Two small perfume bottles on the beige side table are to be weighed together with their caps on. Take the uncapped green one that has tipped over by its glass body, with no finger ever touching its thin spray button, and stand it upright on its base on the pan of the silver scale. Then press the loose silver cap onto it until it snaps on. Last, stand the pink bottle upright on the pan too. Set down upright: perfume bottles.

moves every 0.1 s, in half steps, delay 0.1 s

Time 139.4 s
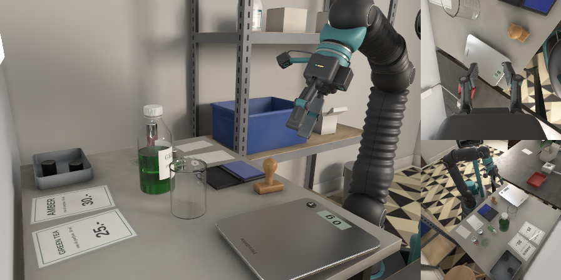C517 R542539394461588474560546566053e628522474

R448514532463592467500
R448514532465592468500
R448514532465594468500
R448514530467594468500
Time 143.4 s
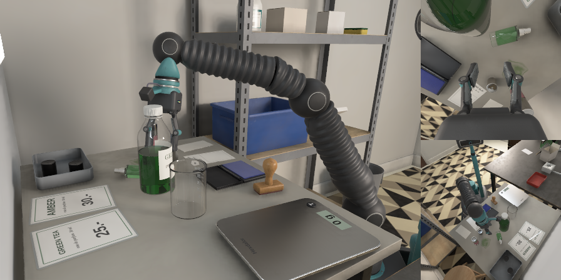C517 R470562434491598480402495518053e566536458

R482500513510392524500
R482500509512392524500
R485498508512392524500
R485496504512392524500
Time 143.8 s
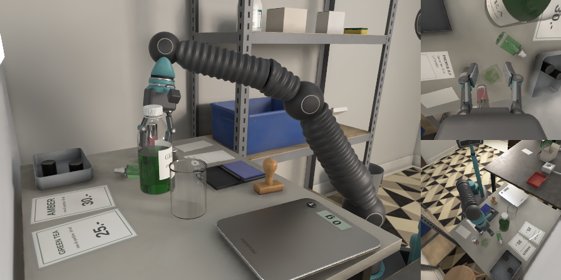C517 R466561437489597480420480444053e563538459

R486496500512392524500
R489494496512392526500
R489496490514392525500
R490496488514394525500
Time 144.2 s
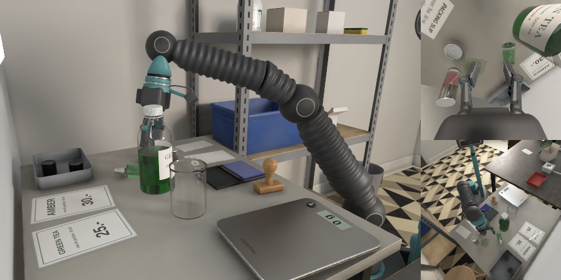C517 R463561436488597480487478403053e560540458

R490494484514394525500
R493492481514392525500
R494494477516392525500
R494494477516392525500
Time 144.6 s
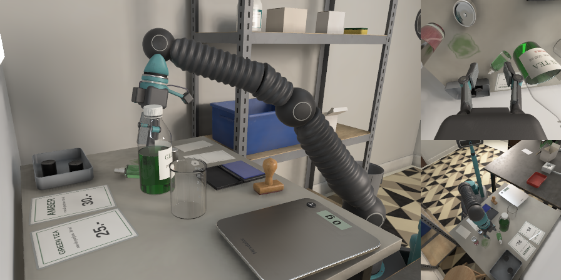C517 R462559433486597480561492421053e557542457

R495492479516394525500
R493496479516394525500
R493498481516392525500
R493502483518392523500
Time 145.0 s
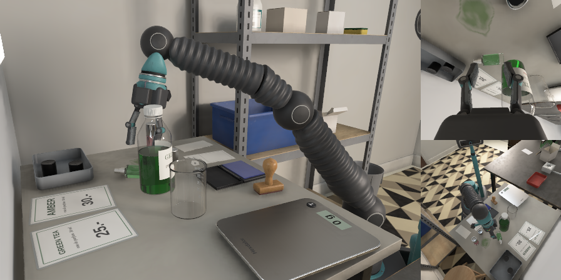C517 R460558428484597480598513486053e555544454

R492504487518394523500
R492508488518394523500
R491510490518394525500
R491514492518394525500
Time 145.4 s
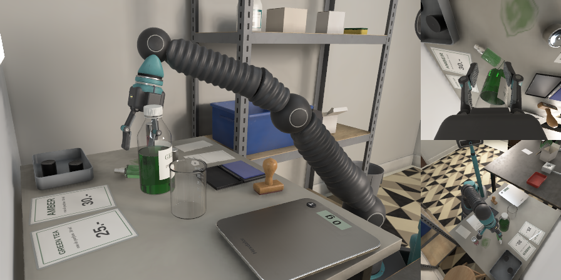C517 R458560425483597481576525560053e554545453

R490514496518402523500
R490514498517414519500
R492510499512438514500
R496506499507462509500
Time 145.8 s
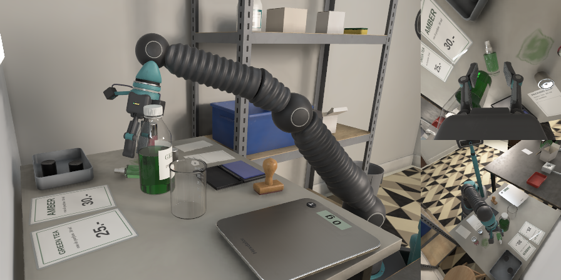C517 R456563425482596481519522596053e554545452

R498502500503482505500
R500500500
hold
hold
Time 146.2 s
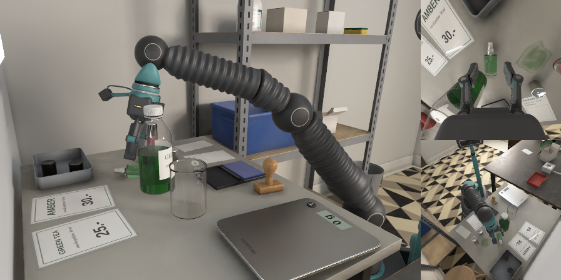C517 R456563424481596481506521598053e554545452

R500500500498500498495
R498508500499500496500
R494518497499500492500
R489530492499500484500
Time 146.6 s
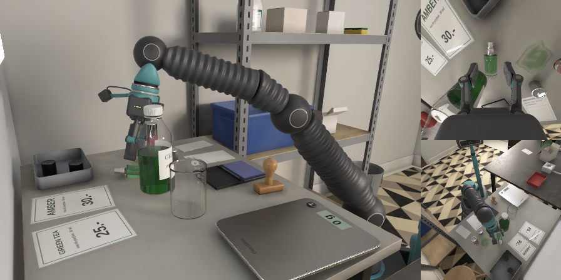C517 R456564424483597480507521598053e553546452

R485542491498498477500
R489542494499496480500
R497530495498498486500
hold
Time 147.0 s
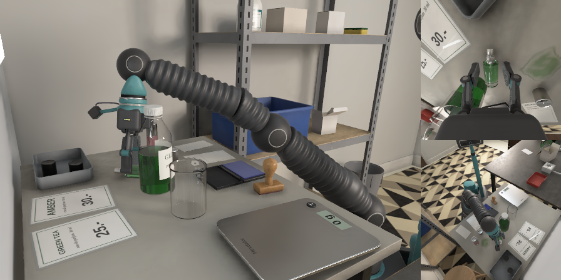C517 R454572423496598479508521597048e541558451

R500504500
R500500500
R500502500500498500460
R500500500500498500460
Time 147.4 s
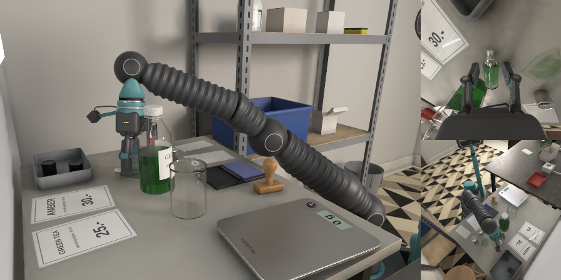C517 R453573423498598479509521597048e539561450

R500500500500500500460
hold
hold
R500498500500500500465
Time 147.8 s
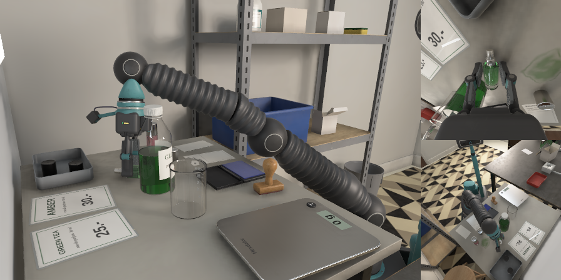C517 R453573422498598479508521597031e539561450

hold
hold
hold
hold
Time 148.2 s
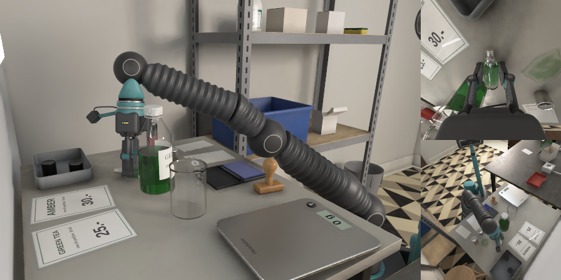C517 R453573422498598479508521597030e538562450

R503486505501502506500
R507472509502502512500
R522464516501502516500
R531474521501500516500
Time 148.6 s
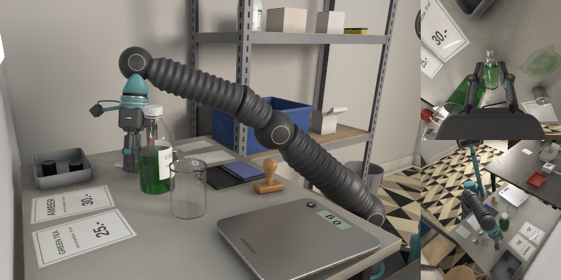C517 R454569424493598480508521597030e543556451

R540474525499500518500
R542476527499500518500
R556474528500498522500
R573474526502496527500
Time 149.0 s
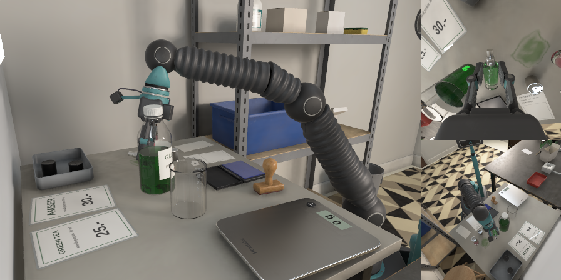C517 R463565429480596479505522597030e563538455

R585474523501496531500
R592476509500496535500
R601474493499496540500
R605472469501496545500
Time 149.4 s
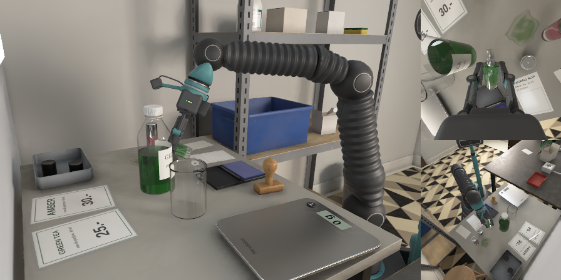C517 R480560431458588479497522598030e594524460

R605474445500494547500
R597478421501494545500
R585480407499494542500
R572484397500494538500
